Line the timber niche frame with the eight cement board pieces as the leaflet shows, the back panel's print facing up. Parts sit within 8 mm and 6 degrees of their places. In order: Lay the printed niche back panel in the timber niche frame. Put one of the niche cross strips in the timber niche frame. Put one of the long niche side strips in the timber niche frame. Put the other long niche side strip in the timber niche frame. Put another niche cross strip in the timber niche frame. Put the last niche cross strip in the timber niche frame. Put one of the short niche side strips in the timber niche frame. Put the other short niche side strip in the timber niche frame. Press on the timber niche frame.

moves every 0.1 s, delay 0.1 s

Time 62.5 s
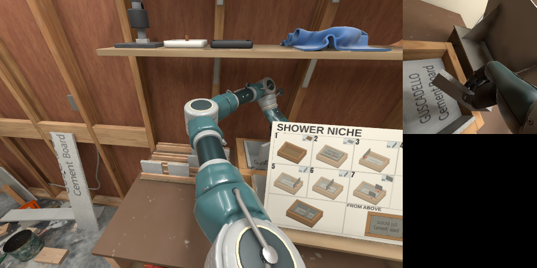C533 R584599382500600500556500417009t515533625i521558626m504557624r488555622l473554609e504556349 E434533

R501500498501502501500
R501501497501505501500
R501502496501507501500
R501503496501507501500
R501504496501507501500
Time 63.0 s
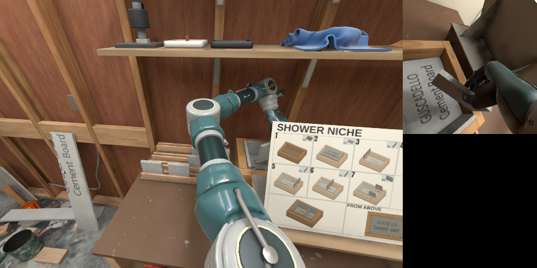C533 R584600382499600501550501414009t515533625i521558626m504557624r488555622l473554609e506556349 E434533

R500506497502507501500
R500512496501506500500
R500518494500506500500
R499518492500508500500e508504502
R498515490500510500500
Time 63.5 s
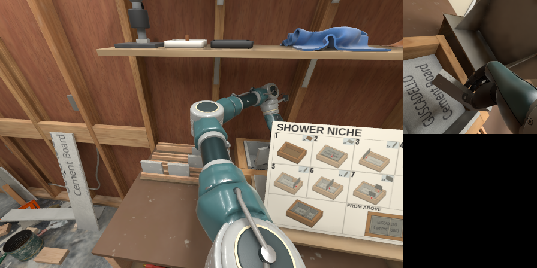C533 R584606381499600502539503408009t515533625i521558626m504557624r488555622l473554609e508558350 E434533

R497513489499511500500
R497513488499512500500
R498514488500512500500
R498514488499512501500
R498513489499512501500
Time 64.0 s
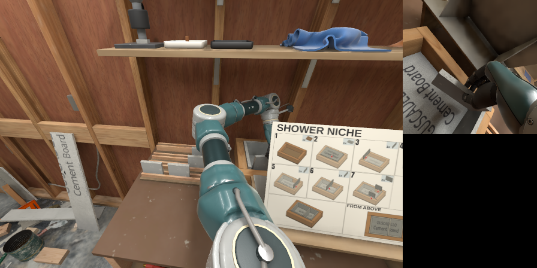C533 R582615375499600502519502402009t515533625i521558626m504557624r488555622l473554609e510560350 E434533

R498513489500512500500
R497514488500510500500
R496513489499508500500
R495511492499505500500e503502500
R495509494500502500500e501499500
